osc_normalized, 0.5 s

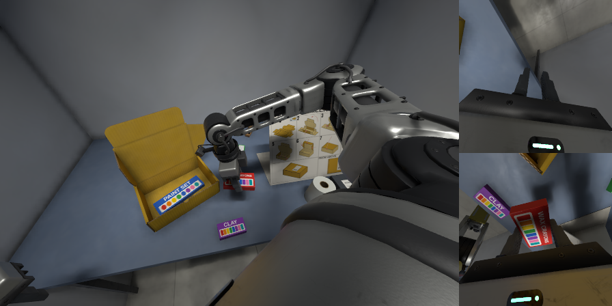R 315 -257 129, -19 -21 -96, 75 -66 0, 55. L 343 246 135, 10 0 -99, -40 92 -4, 24. Base. Head -39 45. Camera 104 -51 543, 56 -44 -70, -62 -78 0

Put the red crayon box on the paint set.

[0.408, 0.294, 0.003, -0.003, -0.001, 0.555, 0.18, 0.000, 0.000, 0.000, 0.000, 0.000, 0.000, 0.56, 0.000, 0.000, 0.000, 0.000, 0.000]
